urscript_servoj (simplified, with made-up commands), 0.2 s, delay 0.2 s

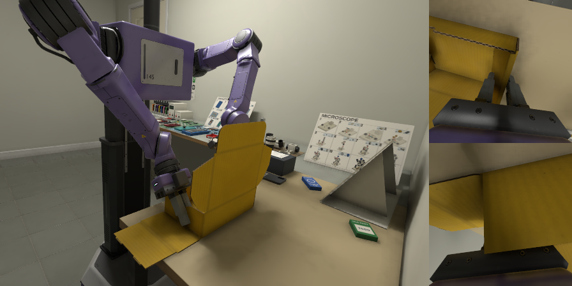R joints 96 35 33 113 -147 -62 144, 493 -209 776, 64 -5 -77, 7 100 0, 6. L joints 110 -2 31 95 -82 -24 97, 492 9 802, 24 -18 -95, 8 98 -16, 28. Torso joints 784. Base. Camera 829 -576 1106, -58 78 -25, 79 61 9
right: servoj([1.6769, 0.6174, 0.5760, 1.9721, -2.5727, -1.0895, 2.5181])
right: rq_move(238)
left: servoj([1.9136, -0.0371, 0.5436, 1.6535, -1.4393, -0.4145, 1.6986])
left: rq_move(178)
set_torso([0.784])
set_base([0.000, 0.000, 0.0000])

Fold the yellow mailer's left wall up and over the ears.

right: servoj([1.6716, 0.6133, 0.5782, 1.9696, -2.5705, -1.0973, 2.5229])
right: rq_move(255)
left: servoj([1.8535, -0.1806, 0.5097, 1.6929, -2.0178, -0.7201, 2.4758])
left: rq_move(186)
set_torso([0.782])
set_base([0.000, 0.000, 0.0001])
